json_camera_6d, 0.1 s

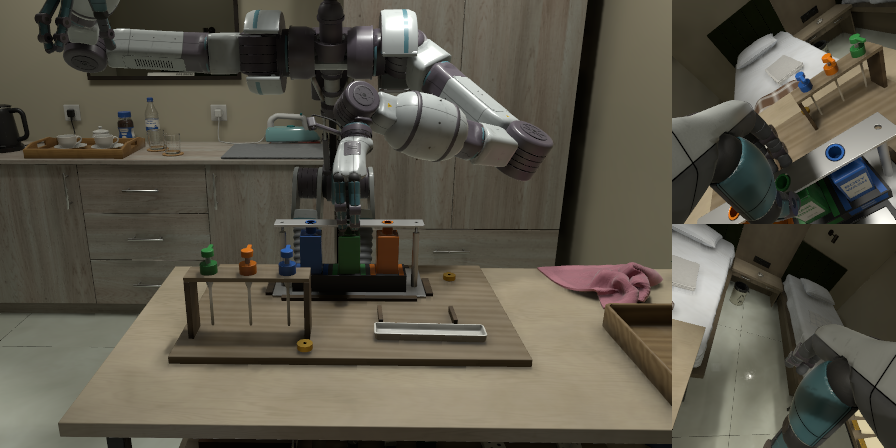R -532 -382 1214, 1 95 31, -44 28 -86, 119, tips 21 -14 152, 30 130 154, 6 130 155. L 22 -11 1197, 1 96 28, 2 -28 96, 33, tips 21 -29 153, 30 -82 155, 6 -83 154. Base. Camera 535, 0 -95 -31
{"right": {"position": [-0.532, -0.382, 1.214], "rotation": [0.900, 0.130, -0.416, -0.435, 0.280, -0.856], "gripper": 0.119, "thumb": [0.021, -0.014, 0.152], "index": [0.030, 0.130, 0.154], "middle": [0.006, 0.130, 0.155]}, "left": {"position": [0.022, -0.011, 1.197], "rotation": [-1.000, 0.003, 0.018, 0.016, -0.280, 0.960], "gripper": 0.033, "thumb": [0.021, -0.029, 0.153], "index": [0.030, -0.082, 0.155], "middle": [0.006, -0.083, 0.154]}, "base": [0.000, 0.000, 0.000]}

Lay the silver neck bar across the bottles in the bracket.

{"right": {"position": [-0.531, -0.382, 1.214], "rotation": [0.900, 0.130, -0.416, -0.435, 0.280, -0.856], "gripper": 0.119, "thumb": [0.021, -0.014, 0.152], "index": [0.030, 0.130, 0.154], "middle": [0.006, 0.130, 0.155]}, "left": {"position": [0.022, -0.008, 1.197], "rotation": [-1.000, -0.005, 0.015, 0.016, -0.280, 0.960], "gripper": 0.018, "thumb": [0.022, -0.046, 0.149], "index": [0.029, -0.070, 0.152], "middle": [0.006, -0.078, 0.152]}, "base": [0.000, 0.000, 0.000]}
